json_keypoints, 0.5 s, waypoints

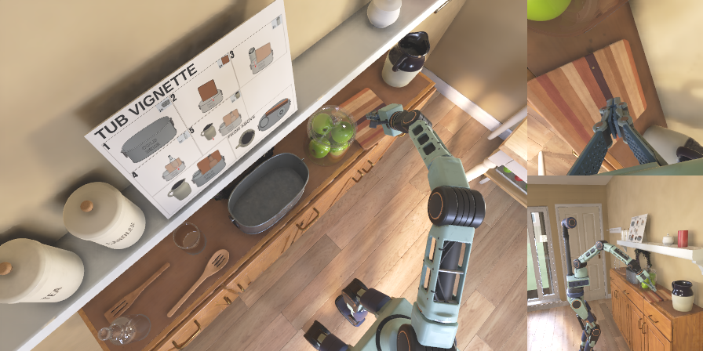R 578 -558 61, 55 -28 -79, 77 -20 61, 0. Base. Camera 383 212 1154, 26 -25 -93, -70 -72 0
{"arm": {"points": [512.0, -524.7, 155.7, 570.6, -556.0, 55.3, 585.9, -560.1, 67.5]}, "base": [0.0, 0.0, 0.000]}

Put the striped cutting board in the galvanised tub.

{"arm": {"points": [518.2, -533.5, 142.9, 580.2, -564.1, 44.3, 594.0, -570.9, 57.2]}}
